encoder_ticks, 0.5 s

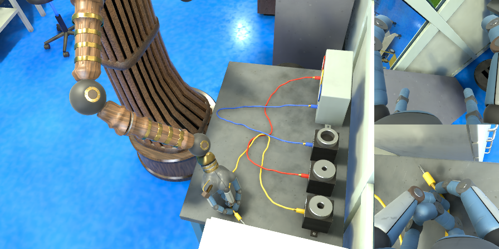R joints 75 64 -132 83 6 -43 -78, 644 -608 14, 53 -36 -77, -64 43 -64, 0, tips 0 19 150, 10 -1 175, 0 -24 109, -9 0 175. L joints 42 -1 -1 138 31 -88 64, 576 480 400, 83 5 -56, 5 -100 -1, 195, tips 0 110 179, 110 0 179, 0 -110 179, -110 0 179. Torso joints 517. Camera 886 -1081 1282, -36 49 -80, 90 41 -15
2906,2780,547,2988,2117,1555,1164,0,0,19,150,10,-1,175,0,-24,109,-9,0,175,2526,2033,2039,3617,2398,1052,2779,195,0,110,179,110,0,179,0,-110,179,-110,0,179,517

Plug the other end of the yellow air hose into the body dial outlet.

2905,2780,547,2988,2118,1556,1164,0,0,24,144,-6,0,164,0,-26,113,4,1,167,2526,2033,2039,3617,2397,1052,2779,195,0,110,179,110,0,179,0,-110,179,-110,0,179,517
